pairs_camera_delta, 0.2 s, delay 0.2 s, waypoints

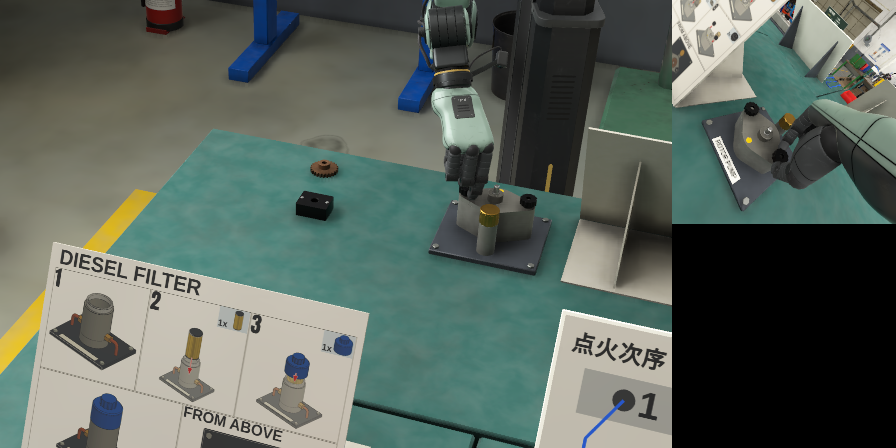R 221 -66 1883, -2 83 56, 19 56 -81, 9, tips 19 35 148, 23 75 150, 8 52 86, -13 48 76. Base. Camera 1099, 2 -82 -57

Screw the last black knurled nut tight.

position x=+0 y=+0 z=-1 rotation rx=+0.2 ry=+0.5 rz=+0.0 grip=-9 thumb thumb_x=+4 thumb_y=+36 thumb_z=-15 index index_x=+4 index_y=-34 index_z=-16 middle middle_x=+0 middle_y=+0 middle_z=-4 ring ring_x=+0 ring_y=+0 ring_z=-3 | base forward=+0 left=+0 turn_left=+0.0
